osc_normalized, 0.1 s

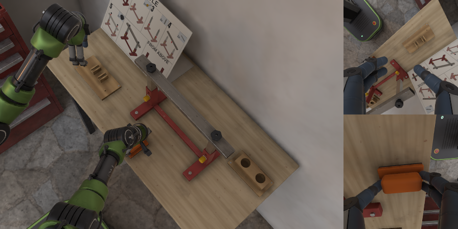R 519 58 33, -1 11 -99, -100 -1 1, 64, tips 0 -39 145, 12 42 146, -12 42 146. L 524 304 352, 0 0 -100, 71 71 0, 49, tips 0 34 145, 12 -33 146, -12 -33 147. Base. Camera 299 -334 1270, 30 29 -91, 76 -65 4

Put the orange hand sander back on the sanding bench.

[0.000, 0.000, 0.000, 0.000, 0.000, 0.000, 0.21, 0.000, -0.091, 0.022, 0.000, 0.081, 0.017, 0.000, 0.085, 0.018, 0.000, 0.000, 0.000, 0.000, 0.000, 0.000, 0.21, 0.000, 0.000, 0.000, 0.000, 0.000, 0.000, 0.000, 0.000, 0.000, 0.000, 0.000, 0.000]
